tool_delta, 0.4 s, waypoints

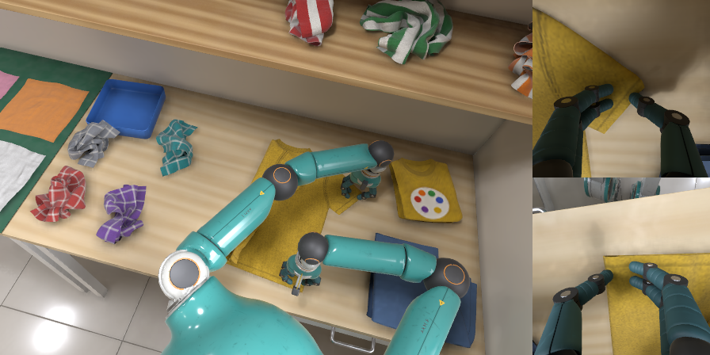R 150 1044 318, -2 100 -1, -95 -2 32, 22, tips 0 -20 145, 12 19 147, -12 19 146. L 351 1043 603, -4 100 2, 94 5 -34, 21, tips 0 19 145, 12 -19 146, -12 -19 146. Base. Camera 1842, 5 84 53, 100 -6 0

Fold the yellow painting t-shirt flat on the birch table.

R500503503500500500478t500520492i500484495m500484495 L500496503501500500479t500480493i500517494m500517495
